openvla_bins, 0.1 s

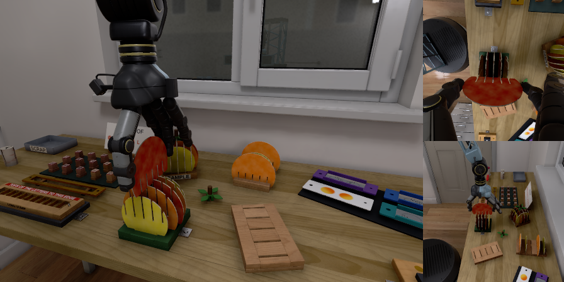R -116 36 452, 3 95 32, 30 -32 90, 121, tips 0 -75 176, 30 114 166, 0 70 178, -30 110 168. Camera 344, 0 -94 -34

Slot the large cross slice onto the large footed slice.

128 130 129 128 128 128 177 128 130 128 128 126 129 128 126 128 128 126 129
